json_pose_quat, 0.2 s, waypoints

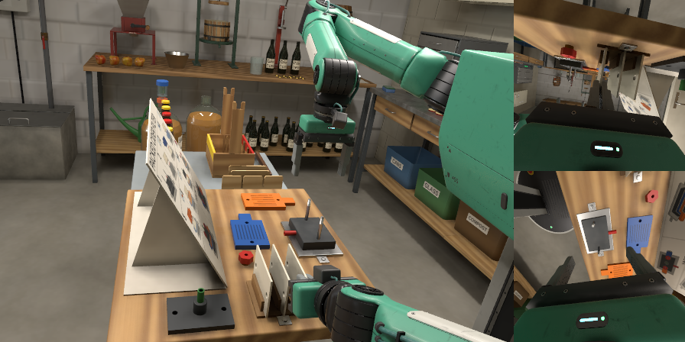R 405 -168 186, 0 0 -100, 100 7 0, 100. L 487 79 75, 6 -91 -42, 100 6 0, 3. Camera 708 642 529, -18 -90 -39, -98 15 10
{"right": {"position": [0.405, -0.168, 0.186], "rotation": [0.001, 0.681, 0.732, -0.002], "gripper": 0.100}, "left": {"position": [0.487, 0.079, 0.075], "rotation": [0.395, 0.577, 0.613, -0.368], "gripper": 0.003}}

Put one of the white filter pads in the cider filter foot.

{"right": {"position": [0.406, -0.168, 0.186]}, "left": {"position": [0.485, 0.075, 0.101], "rotation": [0.392, 0.578, 0.615, -0.366], "gripper": 0.000}}
